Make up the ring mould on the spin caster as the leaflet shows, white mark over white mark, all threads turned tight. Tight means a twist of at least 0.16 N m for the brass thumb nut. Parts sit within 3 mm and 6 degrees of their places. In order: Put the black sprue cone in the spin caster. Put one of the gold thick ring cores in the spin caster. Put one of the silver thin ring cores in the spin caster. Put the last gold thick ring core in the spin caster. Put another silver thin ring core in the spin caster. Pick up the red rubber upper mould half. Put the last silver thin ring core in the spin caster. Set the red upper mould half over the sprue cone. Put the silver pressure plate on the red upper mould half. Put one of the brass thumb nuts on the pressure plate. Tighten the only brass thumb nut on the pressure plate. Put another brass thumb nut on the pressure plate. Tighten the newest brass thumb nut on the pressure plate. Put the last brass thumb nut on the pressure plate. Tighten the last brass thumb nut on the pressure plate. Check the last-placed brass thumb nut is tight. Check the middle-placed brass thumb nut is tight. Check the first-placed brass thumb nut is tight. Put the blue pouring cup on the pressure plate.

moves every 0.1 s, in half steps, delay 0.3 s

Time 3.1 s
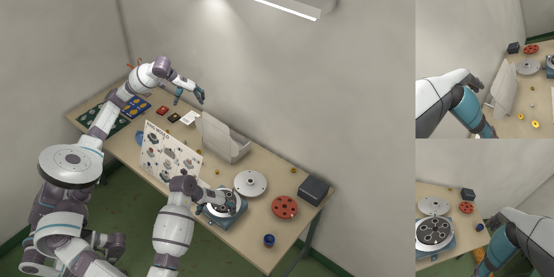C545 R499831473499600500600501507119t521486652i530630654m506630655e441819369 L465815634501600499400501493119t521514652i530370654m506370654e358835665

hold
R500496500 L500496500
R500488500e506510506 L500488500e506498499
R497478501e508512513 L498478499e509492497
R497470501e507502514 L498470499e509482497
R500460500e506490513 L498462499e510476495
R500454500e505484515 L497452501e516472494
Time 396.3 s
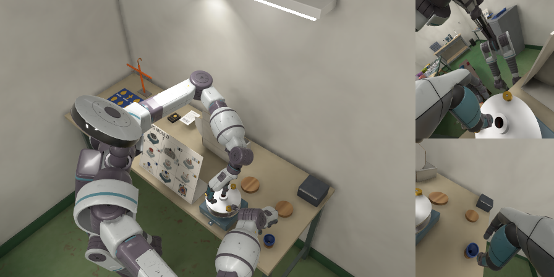C545 R553857468500600500577500563022t521529653i522588655m509554593e488789347 L498858517501600499581499558040t521472653i534412655m509412654e479780627

L477530521e480510514
L490528510
L498516503
hold
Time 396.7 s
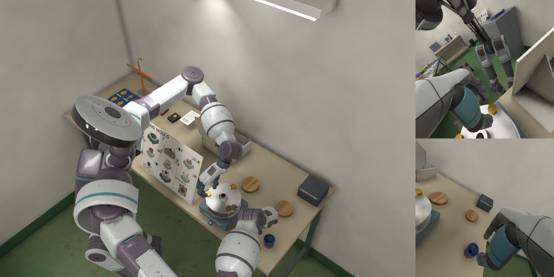C545 R553858468500600500577500563022t521529653i522588655m509554593e488789347 L491863524500600499581500559040t521472653i534412655m509412654e470781634

hold
hold
L499510497502500501500
L499518497
L499518497
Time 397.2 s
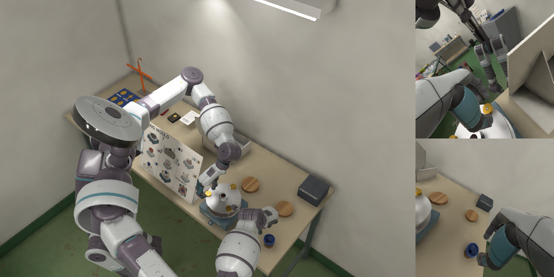C545 R554857468500600499577500563022t521529653i522588655m509554593e488789347 L490864524500600500581500559040t521472653i534412655m509412654e470781634

L500512500500498500500
L500508500
L499504502
hold
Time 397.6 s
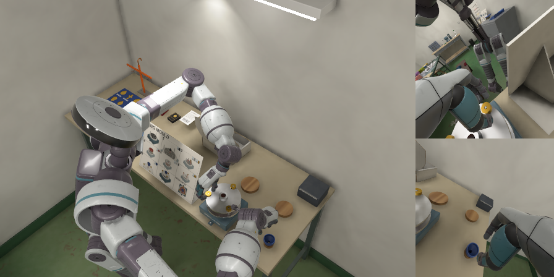C545 R554858468500600499577500563022t521529653i522588655m509554593e488789347 L490867524500600500581500559040t521472653i534412655m509412654e471783634

L500500500t500499500i500502500m500502500
Lt500495500i500505500m500505500
L500502500i500505500
Lt500496500i500505500m500505500
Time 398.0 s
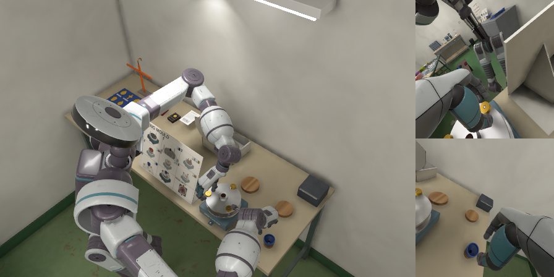C545 R554857468500600499577500563022t521529653i522588655m509554593e488789347 L490868524500600500580500559040t521472653i534412655m509412654e471783634

L500500500t500496500i500505500m500505500
Li500505500m500505500
Lt500496500i500506500m500505500
Lt500496500i500506500m499500500
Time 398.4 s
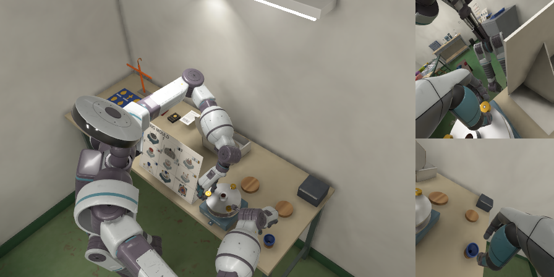C545 R554858468500600499577500563022t521529653i522588655m509554593e488789347 L490868524500600500580500559027t521466653i534419655m509419654e471784634

Lt500501500i500506500m500499500
Lt500494499i499503499m500504499
Lt501482495i498508497m500510497
Lt502481495
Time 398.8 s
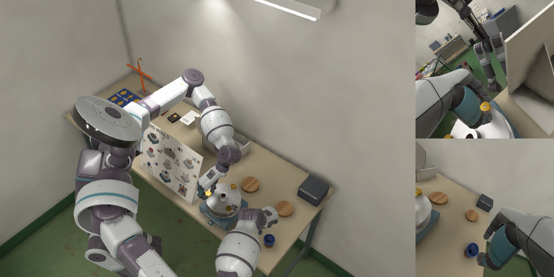C545 R554858468500600499577500563022t521529653i522588655m509554593e488789347 L490868524500600500580500559022t522465654i534424655m509420655e471784634

Lt502480494i498510497m499510496
Lt502477492i498511496m499512495
Lt502475492i498512496m499513495
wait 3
L500500500500510500500
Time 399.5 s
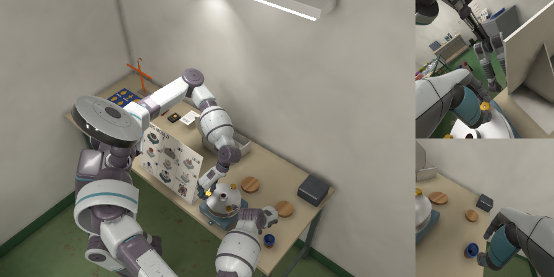C545 R554858468500600499577500563022t521529653i522588655m509554593e488789347 L490868524500600500580500559018t522462653i534425655m509422655e471784634

L500500500500520500500
L500500500500524500500
L500500500500524500500t501472490i497514495m499513494e524494482
L500500500502524501500t501468488i497516494m499515494
L500500500502522501500t500465486i497518493m500515493
L500500500500516500500
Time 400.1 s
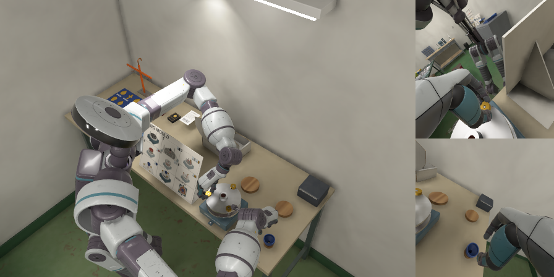C545 R554858468500600499577500563022t521529653i522588655m509554593e488789347 L490868524500600500588500548018t524462653i534425655m509423654e475784631

L500500500500512500500
L499500502500510500500t497466486
L499500502500510500500
L499500502500510500500
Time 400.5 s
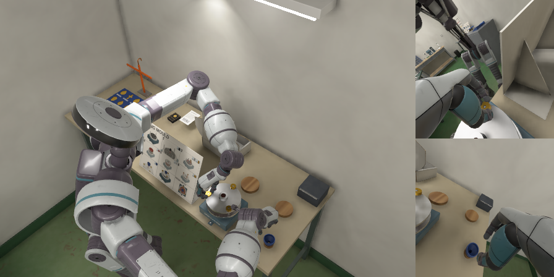C545 R554858468500600499577500563022t521529653i522588655m509554593e488789346 L490868524500600500593500536018t526462653i533424655m509424654e478783628

L499500502500510500500
L499500502501510498500t495466486
L499500502501508498500
L499500502500508500500
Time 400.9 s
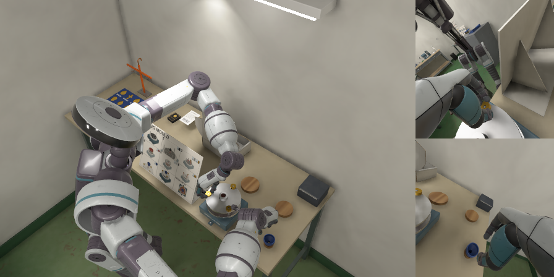C545 R554858468500600499577500563022t521529653i522588655m509554593e488789346 L490868524500600500595500530017t526462653i533424655m509424654e479784627

L499500502500510500500
L499500502500510500500
L499500502502510501500t494466486
L499500502502510501500
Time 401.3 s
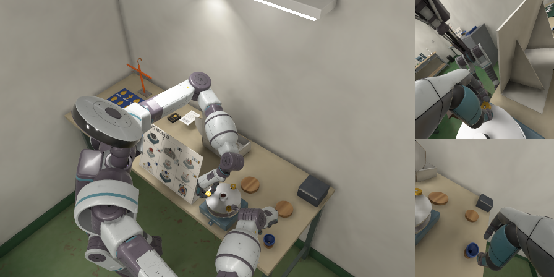C545 R554858468500600499577500563022t521529653i522588655m509554593e488789346 L490868524500600500597500525017t526462653i533424655m509424654e481784626

L499500502500510500500
L500500500500510500500
L500500500500510500500t493466486e509492492
L498500499500510500500
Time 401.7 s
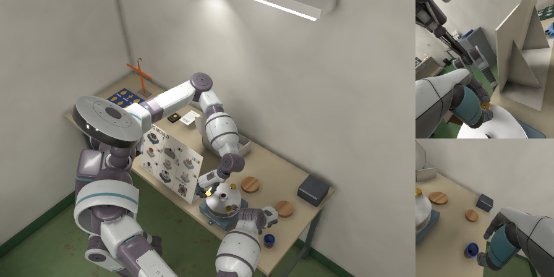C545 R554858468500600499577500563022t521529653i522588655m509554593e488789347 L490868524500600501598500519017t526462653i534424655m509424654e482784624

L498500499500510500500
L499500497500516500500t492467486i498515494
L499500497500522500500
L500500500500500500500
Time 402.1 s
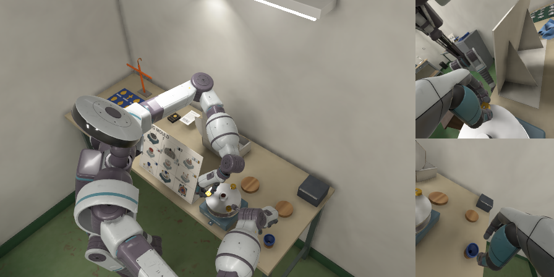C545 R554857468500600499577500563022t521529653i522588655m509554593e488789347 L490868524500600500599500513016t525462653i534426654m509423654e483783623

hold
Lt490467486i497512495
hold
hold
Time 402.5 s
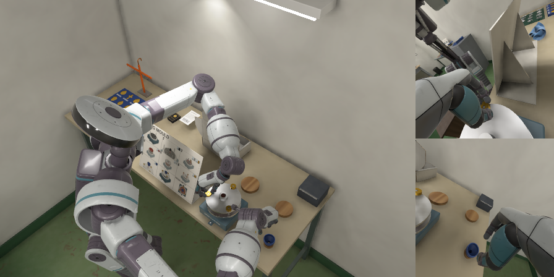C545 R554858468500600499577500563022t521529653i522588655m509554593e488789347 L491868524500600500600500510015t525461653i535428653m509422654e483783623

hold
Rt500498501i500503501m500500502
Rt500488502i501512502m499502515
Rt500474502i503523502m498515541
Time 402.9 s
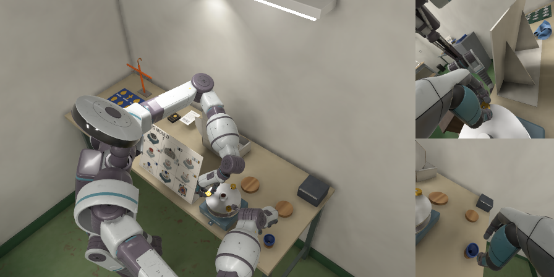C545 R554858468500600499577500563022t521529653i522588655m509554593e488789347 L491868524500600500599500510015t525461653i535428653m509422654e483783623

Rt501469500i509532499m498550555 Lt490468486i497511496m499517493
Rt501472497i508524498m501570541
Rt500483497i508516497m502549517
Ri504507498m502528501
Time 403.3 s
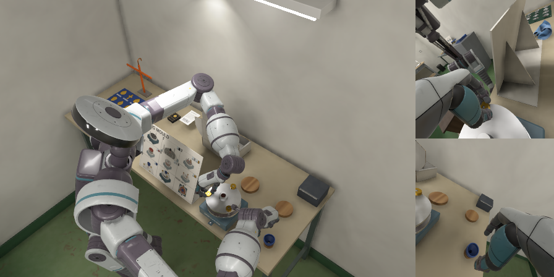C545 R554858468500600499577500563069t521503655i526614657m507572638e488789347 L491868524500600500599500510015t525461653i534428653m508422654e483783623

Rt500497499m501512499
Lt489468486m501518492
L500500500500500500500
hold
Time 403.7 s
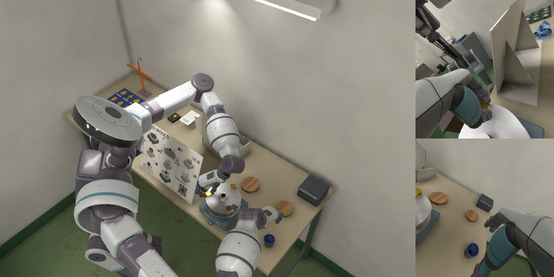C545 R554858468500600499577500563119t521487652i534630654m509628655e488789347 L491868524500600500599500510015t524461652i534428653m507422654e483783623

hold
hold
hold
R502508501t500508501i500497501m500496500 Lt495482494i499506498m500510496
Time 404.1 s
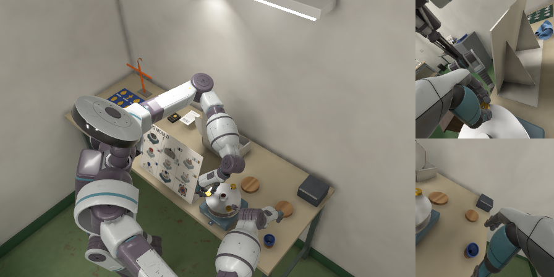C545 R554858468500600499577500563119t521486652i534630654m509631654e488789346 L491868525500600500599500511015t523461652i534428653m509421654e483783623

R503514502t500511501i500494501m500493500 Lt499498500i500501500m500501500
R507520504t500512501i500491501m500490500 Lt500501500i500499500m500499500
R510524503t500511500i500490500m500490500
R511532504t500511500i500490499m500490500 Lt499500500i500499500
R512536507t499511500i500490499m500490500 Lt499500500i500499500m500499500
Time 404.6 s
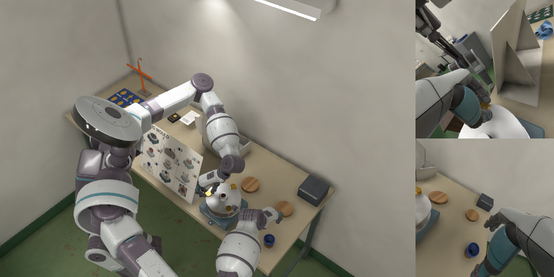C545 R554860468500600499577500563105t522497653i534623655m509623654e488791347 L490868524500600500599500511019t525463653i535427654m508420655e483783623

R514540508i500491500m500489500 Lt499504500i500495500m500496500
R515542506t500506500i500494500m500489500 L501498498t497508499i500488500m500492499
R513542505i500494500m500495500e507516511 L499482497500502500500t497511499i499486500m500491499
R512540507i500495500m500496500e507514511 L500464500500500500500t498506500i499491501m500496500
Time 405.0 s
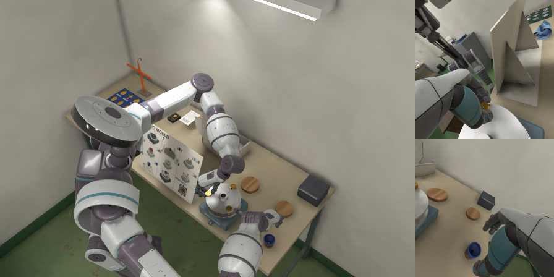C545 R557868469500600499577501563079t521511653i534609654m509610654e490795350 L491868524500600500599500510023t524464653i535425654m509418655e483783623

R510534506t500503500i500498500e506514510 L514456520501490498500t499502501
R509532505t500499500i500499500m500499500 L531456543502478501500
R504530505t500502500i500498500m500499500 L546462561502470501500
R502526504t500499500i500499500 L555464570500466500500
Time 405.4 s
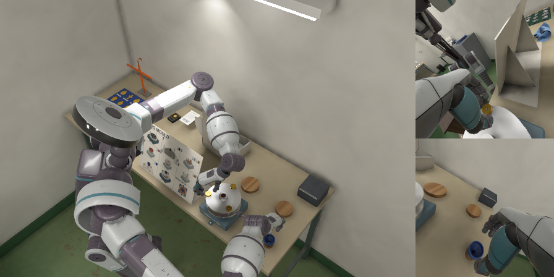C545 R560876470500600499577500563068t522514653i533603654m509603654e492798353 L492862526501600501599499512042t522473653i534412655m509411654e482780625

R503522502t499500500i500499500 L561466571500466500500e449476542
R502518501503500499500t500499500 L562466569500466500500e452476537
R500514500 L564464570498466499500e454480532
R499512497500500500500 L561464571498468499500
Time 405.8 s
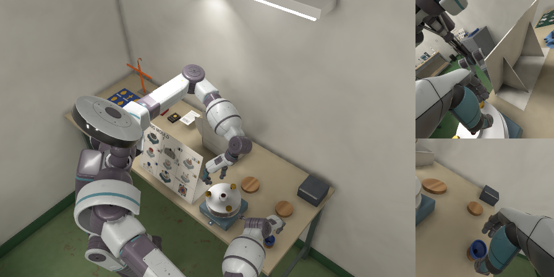C545 R561882471500600499577500563067t521514653i533602654m509602654e492801354 L503854540500600501593500536041t521473653i534412655m509411654e470776635

R500508500 L555466570501470498500
L547468568501470498500
L536474557501474498500
L527478545501480498500
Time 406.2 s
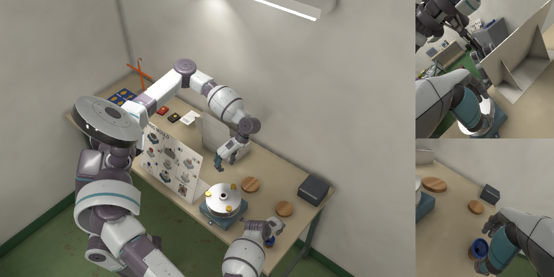C545 R561884471500600500577500563068t521514653i533602654m509602654e492802354 L516846555500600500582501557041t521473653i534412655m509411654e461772641

L520484534503486499500e483488509
L514488524502490501500
L507494511500494500500
hold
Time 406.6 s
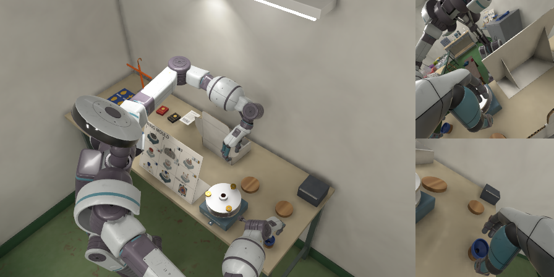C545 R561884471500600500577500563068t521514653i533602654m509602654e492802354 L523841566500600500572500570041t521473653i534412655m509411654e456771644

L500500500
hold
R500502500
R500514500
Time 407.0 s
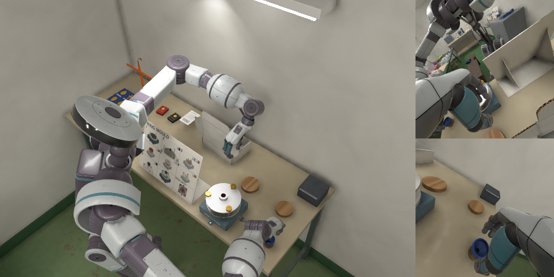C545 R561884471500600500577500563068t521514653i533602654m509602654e492802354 L524840567500600500570500572041t521473653i534412655m509411654e455770645

R499528502
R499530502
R499524502
R499514502
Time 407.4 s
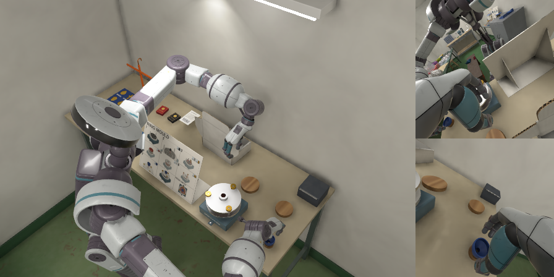C545 R561887471500600500577500563068t521514653i533602654m509602654e492804355 L523840567500600500570500572041t521473653i534412655m509411654e455770645

hold
hold
Rt500502500i500498500m500498500
Rt500505500i500495500m500495500
